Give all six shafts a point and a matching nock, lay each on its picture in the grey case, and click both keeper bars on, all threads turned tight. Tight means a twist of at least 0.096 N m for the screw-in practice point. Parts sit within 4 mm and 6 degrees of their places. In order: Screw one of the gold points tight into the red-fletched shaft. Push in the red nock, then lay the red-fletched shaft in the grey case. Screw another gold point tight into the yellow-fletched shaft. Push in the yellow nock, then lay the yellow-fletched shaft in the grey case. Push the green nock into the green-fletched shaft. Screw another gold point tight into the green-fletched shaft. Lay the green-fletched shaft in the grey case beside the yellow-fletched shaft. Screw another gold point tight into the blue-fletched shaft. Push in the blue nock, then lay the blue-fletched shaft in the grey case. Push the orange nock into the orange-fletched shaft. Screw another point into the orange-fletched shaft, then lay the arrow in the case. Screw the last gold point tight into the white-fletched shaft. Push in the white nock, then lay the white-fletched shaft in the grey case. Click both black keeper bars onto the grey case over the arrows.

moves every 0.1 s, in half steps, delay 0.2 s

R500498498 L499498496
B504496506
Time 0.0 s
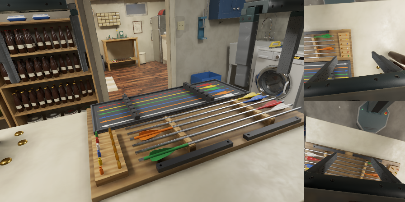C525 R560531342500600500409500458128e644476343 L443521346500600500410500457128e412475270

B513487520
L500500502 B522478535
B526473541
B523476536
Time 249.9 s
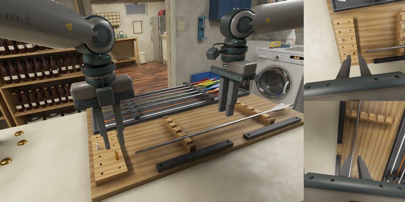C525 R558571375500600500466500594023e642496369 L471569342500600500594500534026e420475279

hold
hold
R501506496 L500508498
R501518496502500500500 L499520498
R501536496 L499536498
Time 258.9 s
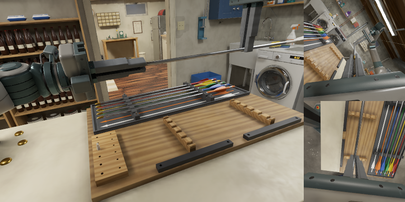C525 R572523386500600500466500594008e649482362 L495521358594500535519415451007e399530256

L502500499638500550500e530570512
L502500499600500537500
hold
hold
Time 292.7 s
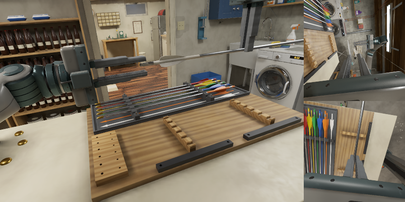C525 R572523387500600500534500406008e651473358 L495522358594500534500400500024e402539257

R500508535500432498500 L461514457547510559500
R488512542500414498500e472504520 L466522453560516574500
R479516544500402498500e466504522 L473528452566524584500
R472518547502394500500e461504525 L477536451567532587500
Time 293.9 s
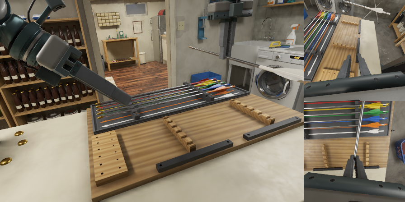C525 R563533406501600500597500524008e638478367 L483538339566572523549482415024e396513254

R445540538502390500500e438520528
R441542537502390500500
R440546537500392500500
R436548534500392500500
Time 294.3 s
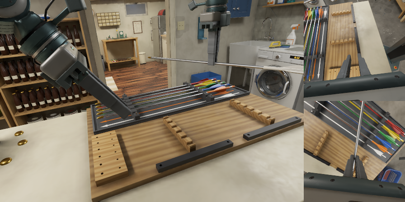C525 R555539413501600500564500577008e628481372 L483543337554582520535500406024e398509257

R435552531500394500500
R434558525502404500500
R434564517502418500500
R435572505502442500500
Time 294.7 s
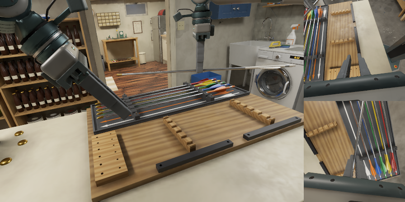C525 R544548420501600499507500600008e617485376 L483543337554582519534500406024e398509257

R437578495502464500500e443534513
R444584486502482500500
R452584484
R466578486
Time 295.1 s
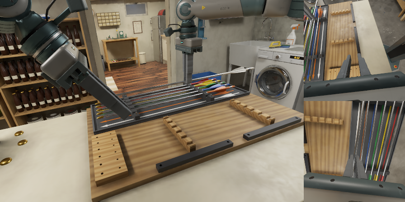C525 R534559422501600500469500595008e607491379 L483543337554582519534500406024e398509257

R478570490
R489556493
R495544495
R499534496
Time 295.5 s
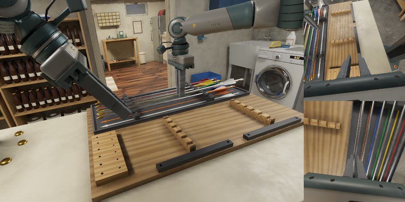C525 R527573420501600501466500594008e602497380 L483543337554582519534500406024e398509257

R501524496
R500516498
R500510498
hold
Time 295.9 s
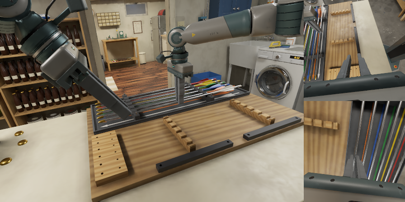C525 R526580420501600501466500594008e601500381 L483543337554582519534500406024e398509257

hold
R500500498500500498500
hold
hold
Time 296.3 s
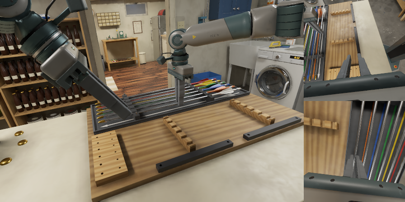C525 R526581420500600500466500594008e602501381 L483543337554582519535500406024e398509257

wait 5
R502500499500500498510 L508506500500500500503
R502498499 L518514502500500502500
R500492498 L536526505499500504500
R501480496 L550536506
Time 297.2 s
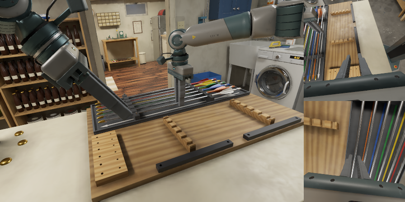C525 R526582420500600500466500594018e601501381 L483543337554582519535499406027e398509257

R503460495 L560546507499500506500
R508444492500500500505 L566550508499500506503
R526434478 L568552508499500506500
R548436462500500500503e554464491 L570554509499500506500
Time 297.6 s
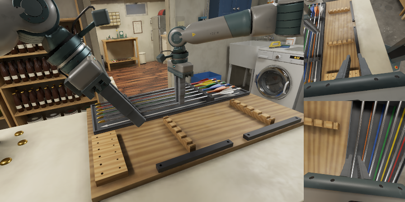C525 R527578420501600501466500594023e602500381 L491550338552583519535499406030e401511263

R578448443 L570554509499500506500
R600464428500500500504 L570554509499500506503
R617476418 L570554509499500506500
R622482413 L567554510501500506500e546516555
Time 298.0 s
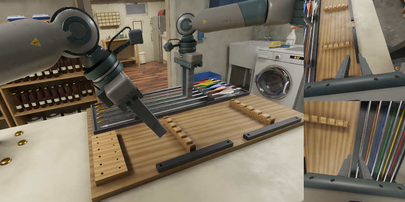C525 R535569413501600501466499594030e610494379 L503559340549585517534499406033e406514272

R623488409498500501500 L564552509501500506500
R622496406 L560548508499500506500
R621504408495500503500e632520440 L549538504499500504500
R619514408495500505504e630526431 L536528503499500504500
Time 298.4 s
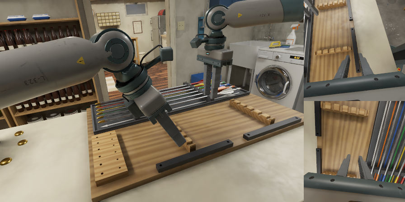C525 R555566400500600501466499594030e633494373 L514568342546587517534500406033e414517280

R619522408494500507500 L521516499
R617526407494500509500
R614528413494500509500
R605526417496500509500
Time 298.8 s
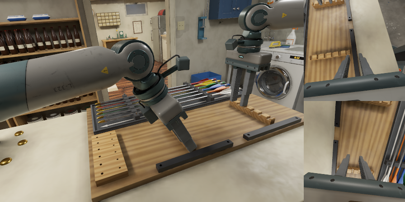C525 R575568385496600500466499594034e656498362 L520573343544588516534500406033e419519286

R585522432496500507500 L499498498
R562514449
R536508470498500501500
hold
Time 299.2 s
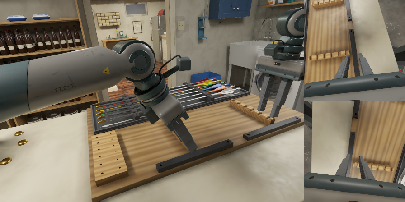C525 R592573373491600498466499594034e676507345 L520573343544588516534500406033e419519286

hold
hold
hold
R499506498500500500495 L501508496500500500495
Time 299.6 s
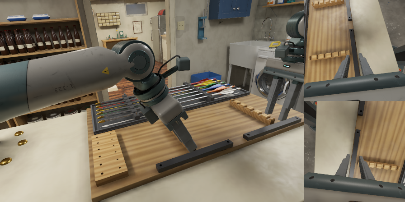C525 R595574370490599497466500594034e680509340 L520573343544588516534500406033e419519286

R499518498500500500493 L501520496500500500494
R499538498 L499538498
R500550498498500500500 L499548498
R499550498 L499550498
R500544498 L499544496
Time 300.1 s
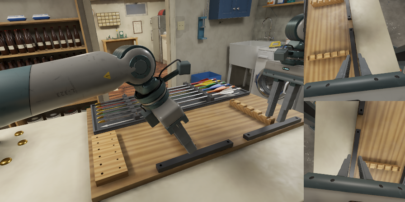C525 R595577370490599497466500594027e680509340 L520576343544588516534500406027e419521286

R499530498 L499530498
R500518498 L499518496
R499506498
R499502498500500500473 L499502498502500500473
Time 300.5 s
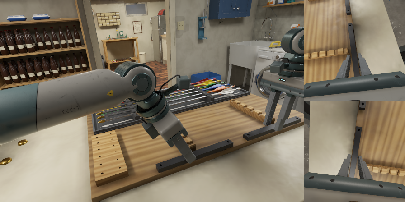C525 R595585370491599496466501594027e679510341 L520584343544588516534500406027e420526285

hold
hold
hold
R500496498 L500498498
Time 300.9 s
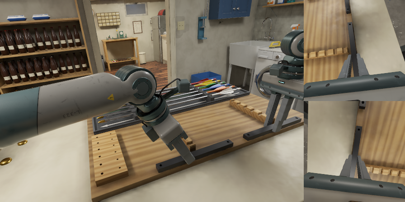C525 R595586371491599496466501594019e679510341 L520585343544588516534500406019e420527285

R500492498 L500494498
R500482498 L500486498
R499464498 L500468498
R498446500 L499452498500498500500
R491432512500508500500 L492438506500494498500
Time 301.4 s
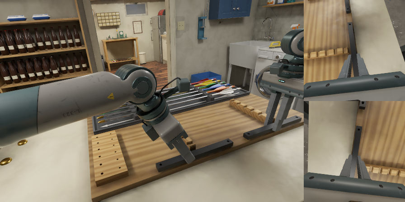C525 R595584371490599496466501594019e679510341 L520584343544588516534500406019e420526285

R484426533500518500500 L485430521500486498500e497454503
R469432567500534500500 L468430548500470498500e494450501
R456442594500550500500e444466558 L451438574500454500500
R447456617500562498500e429458571 L435450597500440500500
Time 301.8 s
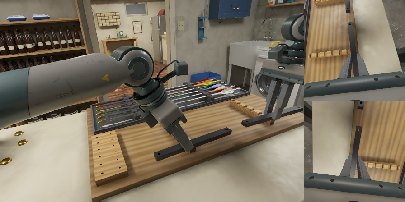C525 R593574374490599496471501596019e678508342 L519574345543588518539500408019e419521285

R441462630502568499500 L426458609500432500500
R439470633502570499500 L420466616502428500500
R440474636504572499500 L418470618502426500500
R440478636504572499500 L415476619502424500500
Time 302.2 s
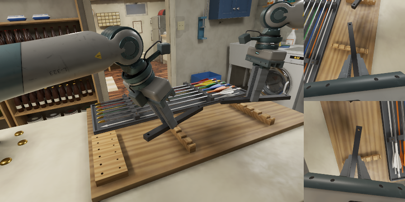C525 R585567393490599499506502600019e668502352 L508566362535588531567499426019e419513286

R439482638504572499500e396470565 L413480619502424500500
R439488638504572501500 L413484619502424500500
R439490639504574499500 L411488618502422500500
R439494638504574499500 L411494618501422502500
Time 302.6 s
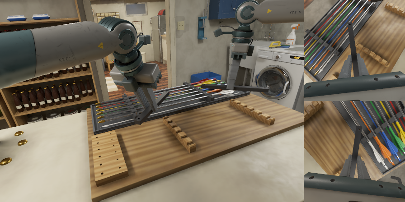C525 R575564416491600503545502589019e653497364 L494563382519589542592499460019e423509290

R439498638504572499500 L412498616503424503500
R441504632504570499500 L418504610503428503500
R445512624504566499500 L425510597503434503500
R455522600504554499500 L441520574501446502500
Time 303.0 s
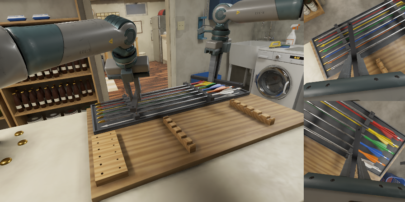C525 R565563440493600506578501563019e632494373 L480562402500589546600499503019e433507298

R468530572504540499500 L457528551501462502500
R482532539504524499500 L475530527501478502500
R494528517 L487524509
R500518502 L498514500
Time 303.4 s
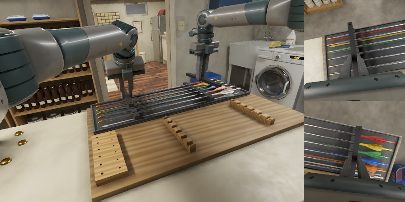C525 R557567456496600508593501537019e610497379 L470566415486589544595499532019e446507305

hold
R499502496500500500500 L501502496
hold
hold
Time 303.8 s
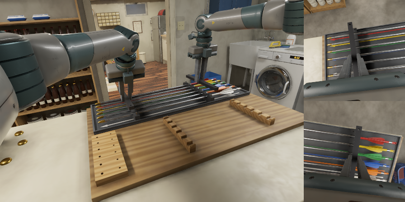C525 R557570458497599510594500534019e607499380 L470569416484588544594500534019e448509307

hold
R501496496
hold
L499496494
hold
L497496495
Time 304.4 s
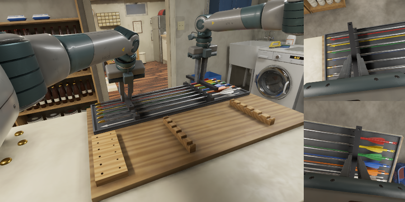C525 R557570458497599509594500535019e607499380 L470569416484588544594500534019e448509307

hold
hold
hold
R494498492 L507498498
R488500491 L512502501
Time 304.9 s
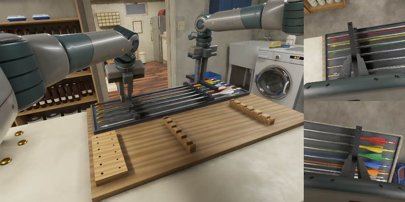C525 R557570458497600509594500534019e607499380 L469569415484588544594500534019e447509306

R481502487 L520506503
R477506486 L523510506
R481510487 L519512505
R486512490 L514514501502500500500
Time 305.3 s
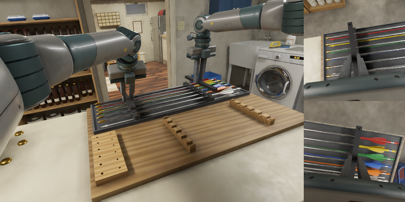C525 R555571457497599509594500535019e607499380 L471570416484588544594500534019e449510307

R494510492 L504512499
R497508495 L501510496
R499508496 L499510496
R499508496 L499510496
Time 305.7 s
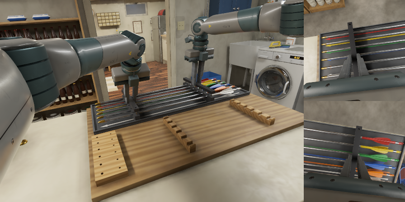C525 R553573456497600509594500535019e606500380 L474572417484588544594500534019e451511308

R499508496e485504502 L499510496
R499508496 L499508498
hold
hold
